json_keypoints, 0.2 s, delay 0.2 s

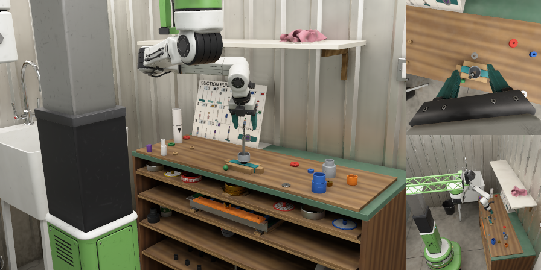R 695 110 195, 40 18 -90, 38 -93 -1, 63. Base. Camera -636 -907 607, 70 66 -26, 68 -74 -3
{"arm": {"points": [647.0, 88.7, 302.4, 679.8, 148.1, 195.1, 711.0, 71.5, 194.1]}, "base": [0.0, 0.0, 0.000]}

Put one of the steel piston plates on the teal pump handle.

{"arm": {"points": [740.3, 132.8, 270.3, 756.7, 178.6, 153.1, 771.5, 97.3, 152.5]}}
